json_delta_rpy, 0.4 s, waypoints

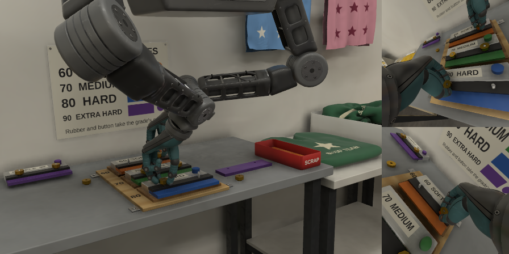R 280 -36 903, -1 1 -100, 96 27 0, 17, tips 16 30 124, 24 63 125, 7 62 125, -10 43 56. L 60 88 902, 0 -1 -100, -90 -44 0, 20, tips 15 -28 124, 24 -63 126, 6 -62 125, -10 -40 66. Base. Camera -773 578 1236, 80 -56 -21, -58 -82 -3

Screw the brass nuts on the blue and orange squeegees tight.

{"right": {"position": {"x": 0.6, "y": 0.7, "z": 0.0}, "rotation": {"roll": -0.7, "pitch": 0.0, "yaw": 20.5}, "grip": 0.26, "thumb": {"thumb_x": 0.2, "thumb_y": -5.3, "thumb_z": -0.1}, "index": {"index_x": 0.0, "index_y": 4.0, "index_z": 0.2}, "middle": {"middle_x": 0.1, "middle_y": 4.6, "middle_z": 0.2}, "ring": {"ring_x": 0.0, "ring_y": 0.0, "ring_z": -0.1}}, "left": {"position": {"x": 1.4, "y": -0.8, "z": -0.1}, "rotation": {"roll": 0.5, "pitch": 0.0, "yaw": -20.6}, "grip": 0.02, "thumb": {"thumb_x": 0.6, "thumb_y": -11.6, "thumb_z": -2.5}, "index": {"index_x": -1.5, "index_y": 6.2, "index_z": -1.5}, "middle": {"middle_x": 0.0, "middle_y": 4.6, "middle_z": -1.9}, "ring": {"ring_x": 0.0, "ring_y": 0.0, "ring_z": -4.3}}, "base": {"forward": -0.1, "left": -0.1, "turn_left": 0.0}}
